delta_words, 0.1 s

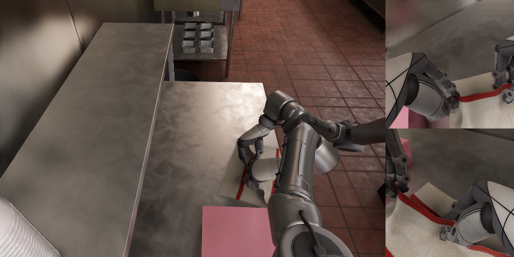R 208 751 570, 13 90 -42, -99 14 -1, 0, tips 17 42 135, 26 56 136, 8 55 137, -11 51 131. L 198 698 470, 0 98 21, 100 1 -4, 0, tips 18 -46 132, 26 -58 135, 3 -54 134, -11 -51 131. Camera 787, 0 71 71, 100 0 0

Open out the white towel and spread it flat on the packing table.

R right 1 up 1 away 4 tipaway 0 open 1t502512496i497494498m498493497r500500500 L right 0t505461476i494526487m503510494r500498500
